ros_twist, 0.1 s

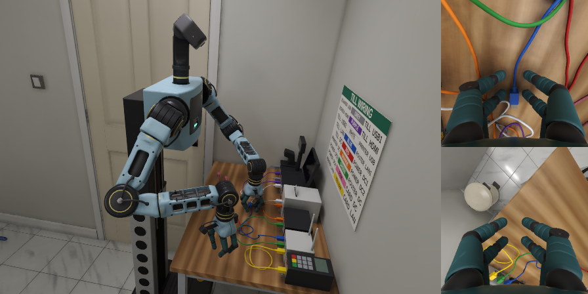R 296 -315 98, 0 0 -100, -68 73 0, 22, tips 18 -19 131, 19 19 131, -19 19 131, -19 -19 131. L 381 52 16, 0 0 -100, -97 -23 0, 26, tips 19 21 131, 19 -21 131, -19 -21 131, -19 21 131. Base. Camera 367 -1021 798, -13 90 -41, 98 17 6

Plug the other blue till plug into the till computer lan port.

right_twist: {linear: {x: 0.000, y: 0.000, z: 0.000}, angular: {x: 0.00, y: 0.00, z: 0.00}}
right_gripper: {position: 0.023}
right_thumb: {thumb_x: 0.000, thumb_y: 0.000, thumb_z: 0.000}
right_index: {index_x: 0.000, index_y: 0.000, index_z: 0.000}
right_middle: {middle_x: 0.000, middle_y: 0.000, middle_z: 0.000}
right_ring: {ring_x: 0.000, ring_y: 0.000, ring_z: 0.000}
left_twist: {linear: {x: 0.000, y: 0.000, z: 0.000}, angular: {x: 0.00, y: 0.00, z: 0.00}}
left_gripper: {position: 0.027}
left_thumb: {thumb_x: 0.000, thumb_y: 0.000, thumb_z: 0.000}
left_index: {index_x: 0.000, index_y: 0.000, index_z: 0.000}
left_middle: {middle_x: 0.000, middle_y: 0.000, middle_z: 0.000}
left_ring: {ring_x: 0.000, ring_y: 0.000, ring_z: 0.000}
cmd_vel: {linear: {x: 0.000, y: 0.000}, angular: {z: 0.00}}
